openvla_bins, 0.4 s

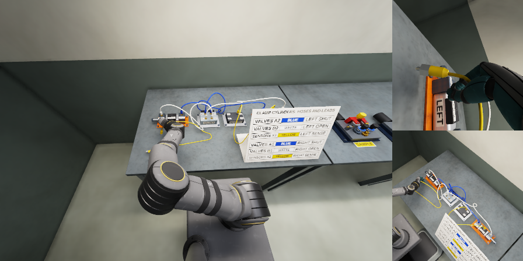R -174 -34 765, 1 7 100, -80 -59 5, 0, tips 13 36 105, 20 41 105, 7 41 106. Base. Camera 1543, 0 -59 -81

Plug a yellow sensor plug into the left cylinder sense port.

126 150 139 71 111 169 0 128 128 128 128 128 128 128 128 128 128 128 128
